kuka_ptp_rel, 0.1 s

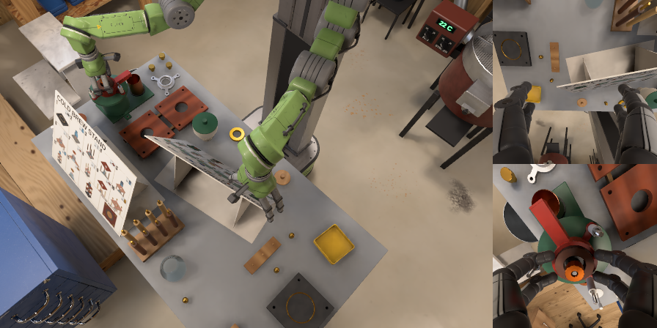R joints 22 24 10 65 138 123 55, 544 -385 142, 0 0 -100, 50 87 0, 53, tips 18 -35 134, 18 34 134, -18 34 134, -18 -34 134. L joints 18 -9 85 37 120 147 -167, 502 331 313, 0 0 -100, 0 -100 0, 126, tips 18 74 147, 18 -74 147, -18 -74 147, -18 74 147. Torso joints 830. Base. Camera 762 533 1188, -31 -29 -90, -72 70 3

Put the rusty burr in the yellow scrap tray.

R: GRIP(46.2)
R: SET_thumb({thumb_x 0.0, thumb_y 4.5, thumb_z -1.5})
R: SET_index({index_x 0.0, index_y -4.6, index_z -1.5})
R: SET_middle({middle_x 0.0, middle_y -4.0, middle_z -1.5})
R: SET_ring({ring_x 0.0, ring_y 4.6, ring_z -1.5})
